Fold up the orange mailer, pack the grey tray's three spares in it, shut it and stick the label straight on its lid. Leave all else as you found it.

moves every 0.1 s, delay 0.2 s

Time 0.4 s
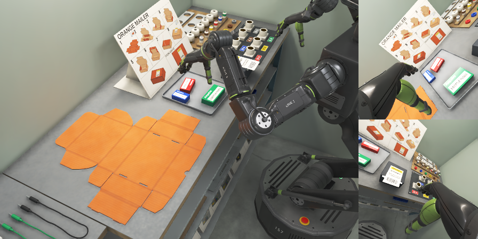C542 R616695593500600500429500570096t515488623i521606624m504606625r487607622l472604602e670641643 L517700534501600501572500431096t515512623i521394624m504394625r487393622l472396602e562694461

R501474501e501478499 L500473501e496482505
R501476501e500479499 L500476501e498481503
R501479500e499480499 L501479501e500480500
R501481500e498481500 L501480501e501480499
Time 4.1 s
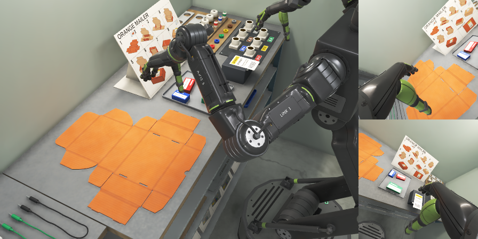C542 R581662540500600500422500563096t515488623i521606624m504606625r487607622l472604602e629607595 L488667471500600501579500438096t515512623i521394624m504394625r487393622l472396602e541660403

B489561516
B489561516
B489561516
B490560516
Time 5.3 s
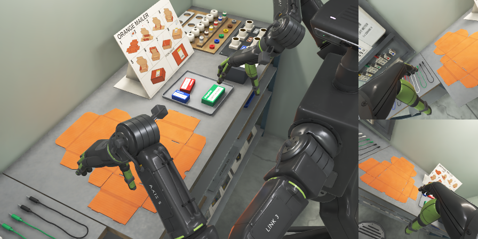C542 R543662462500600500414500551096t515488623i521606624m504606625r487607622l472604602e583607524 L460667381500600501586500450096t515512623i521394624m504394625r487393622l472396602e521660321

B494535509
B495531508
B496527507
B496522506
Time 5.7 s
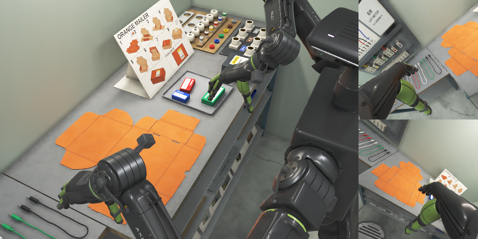C542 R535662442500600500412500548096t515488623i521606624m504606625r487607622l472604602e572607504 L455667359500600501588500453096t515512623i521394624m504394625r487393622l472396602e518660299

B497517505
B498512503
B499507502
hold
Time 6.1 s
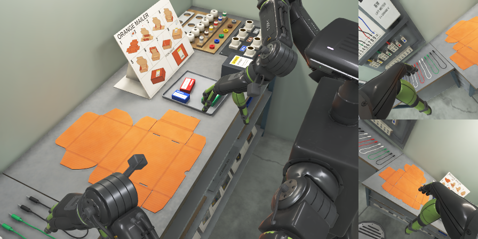C542 R531662432500600500412500547096t515488623i521606624m504606625r487607622l472604602e568607496 L453667347500600501589500454096t515512623i521394624m504394625r487393622l472396602e517660290

hold
hold
hold
R498499498500498500500
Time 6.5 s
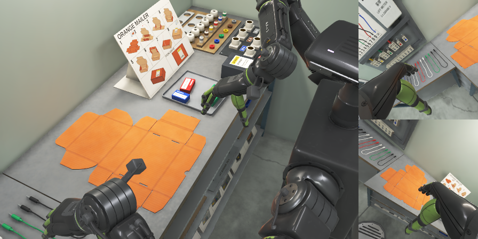C542 R531662432500600500412500547096t515488623i521606624m504606625r487607622l472604602e568607495 L453667346500600501589500454096t515512623i521394624m504394625r487393622l472396602e517660289

R495498498499496500500e495508503
R492497498497494500500e493514507
R488497500497492501500e493518510
R484496501496490502500e492523512
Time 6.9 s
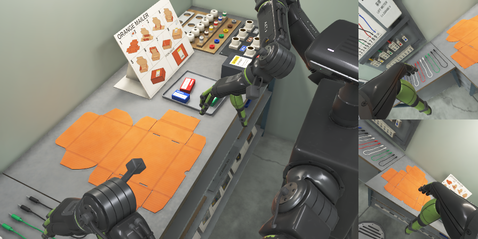C542 R530662431500600500410500544096t515488623i521606624m504606625r487607622l472604602e567608496 L453667346500600501589500454096t515512623i521394624m504394625r487393622l472396602e517660289

R480496502496489503500e491528513
R477496505496488503500e491533514
R474498510497488504500e492538515
R470499516498489505500e493542515
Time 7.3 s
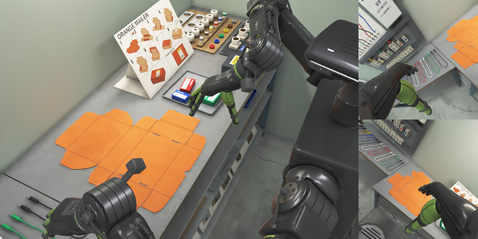C542 R521660431498600494404500529096t515488623i521606624m504606625r487607622l472604602e563622503 L453667346500600501589500454096t515512623i521394624m504394625r487393622l472396602e517660289

R468502522499491506500e496546516
R467507529500492507500e500549515
R467512538502494507500e504551514
R469518545504496506500e506552513
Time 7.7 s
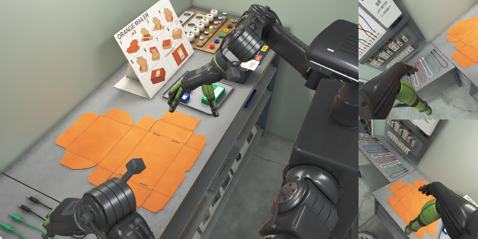C542 R506661439492599491401494513096t515488623i521606624m504606625r487607622l472604602e561642509 L453667346500600501589500454096t515512623i521394624m504394625r487393622l472396602e517660289

R472524551506497505500e510550508
R476531556509499503500e514550507 Le500500499
R482537560511500501500e517549505
R489542562512501499500e520545504
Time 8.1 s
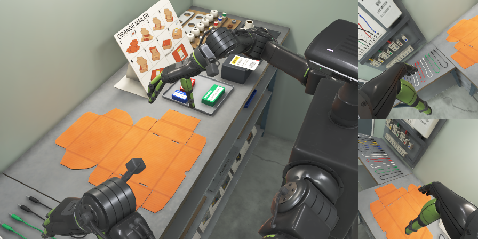C542 R494668456486599495401487507096t515488623i521606624m504606625r487607622l472604602e564658513 L453667346500600501589500454096t515512623i521394624m504394625r487393622l472396602e517659289

R496544562514502497500e521540502
R503546560514502496500e522537500
R509544556514501494500e523533499
R513542551513501493500e522527499
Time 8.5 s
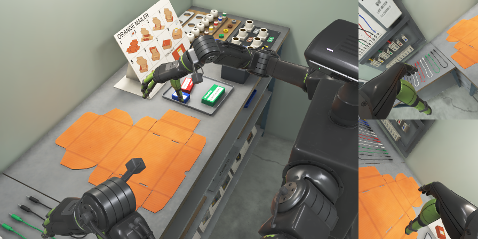C542 R488686483488598513401487506096t515488623i521606624m504606625r487607622l472604602e573678515 L453667346500600501589500454096t515512623i521394624m504394625r487393622l472396602e517660289

R515538545512501492500e520523498
R516533538511501493500e517519498
R516527531509500494500e515515498
R514520523507500494500e511511498
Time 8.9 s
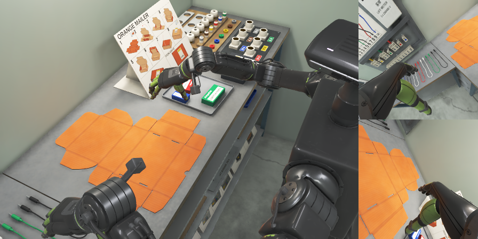C542 R493705506499595531400497506096t515488623i521606624m504606625r487607622l472604602e582690515 L453667347500600501589500454096t515512623i521394624m504394625r487393622l472396602e517660289

R510512515505500496500e506506499
R506506508e503503499
hold
hold
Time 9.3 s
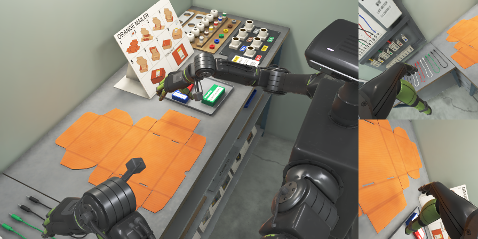C542 R498714517506591541400504506096t515488623i521606624m504606625r487607622l472604602e588695514 L453666346500600501589500454096t515512623i521394624m504394625r487393622l472396602e517660289

R501499500500500500500
R501499500
hold
hold
R502498499
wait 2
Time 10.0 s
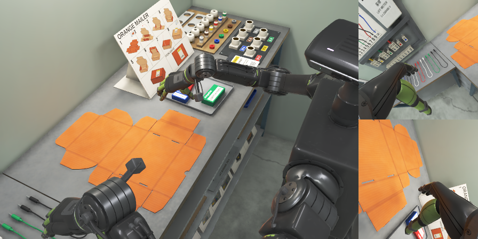C542 R499715518507590542400505506096t515488623i521606624m504606625r487607622l472604602e588696514 L453667346500600501589500454096t515512623i521394624m504394625r487393622l472396602e517660289

hold
L500512520497503502500
L499525540494507504500
L498530549493508505500
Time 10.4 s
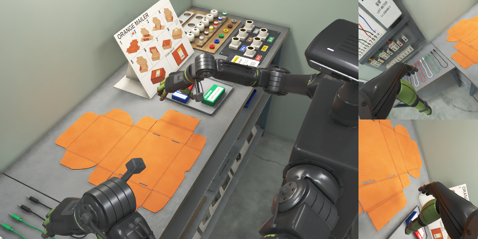C542 R499714518507590542400505506096t515488623i521606624m504606625r487607622l472604602e588696514 L453669349499600499588500453096t515512623i521394624m504394625r487393622l472396602e515662290

L498529548493508505500
L499529547493508506500
L500529547493508506500
L499530547493508505500
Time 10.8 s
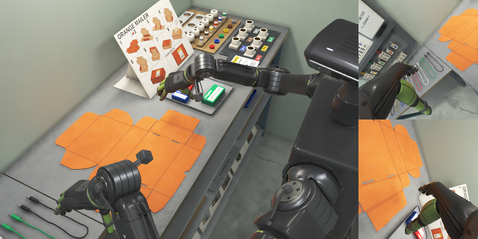C542 R499715518507591542400505506096t515488623i521606624m504606625r487607622l472604602e588696514 L450682370492599489582500443096t515512623i521394624m504394625r487393622l472396602e504674303

L498530547493508505500
L498530547494508505500
L499530546494508505500
L499530546493508505500
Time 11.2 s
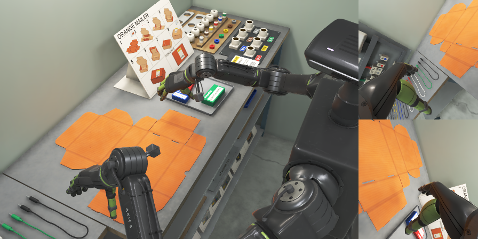C542 R499715518507591542400505506096t515488623i521606624m504606625r487607622l472604602e588696514 L449694387484597480576499434096t515512623i521394624m504394625r487393622l472396602e498681315

L498530546493508505500
L498530546493509505500
L499528542494508505500
L500517526497505504500
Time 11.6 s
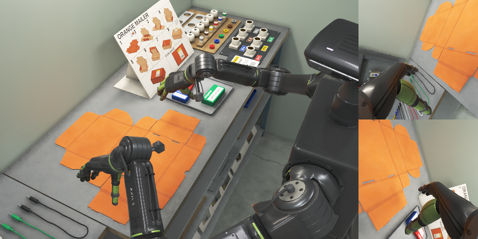C542 R499715518507591542400505506096t515488623i521606624m504606625r487607622l472604602e588696514 L447708407475593472567496426096t515512623i521394624m504394625r487393622l472396602e494688332

hold
L501499499
hold
hold
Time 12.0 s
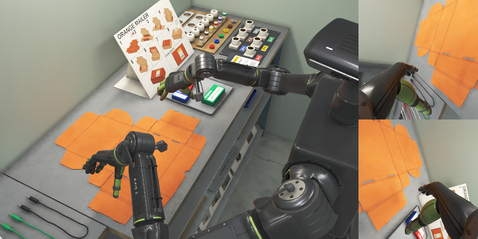C542 R499715518507591542400505506096t515488623i521606624m504606625r487607622l472604602e588696514 L446714416469590470563495422096t515512623i521394624m504394625r487393622l472396602e493691342

hold
L500498499
L500498498
L501498498
hold
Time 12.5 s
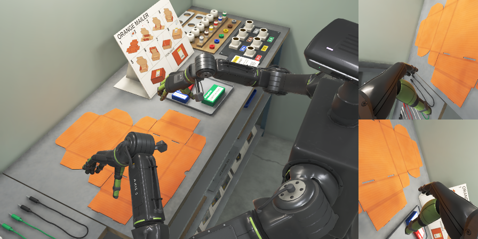C542 R499715518507591542400505506096t515488623i521606624m504606625r487607622l472604602e588696514 L446714416470590470563495422096t515512623i521394624m504394625r487393622l472396602e493691341

hold
hold
R495518506 L493519504
R490537513 L486539508
R488545515 L483548509
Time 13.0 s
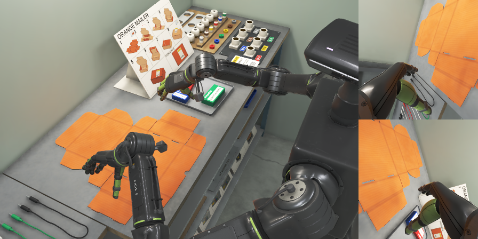C542 R498715518507591542400504506096t515488623i521606624m504606625r487607622l472604602e588696514 L446715416469590470563496422096t515512623i521394624m504394625r487393622l472396602e494692342

R489543513 L485545509500500500500
R494537508 L491539505
R498528503 L497530502
R501514500 L500517499
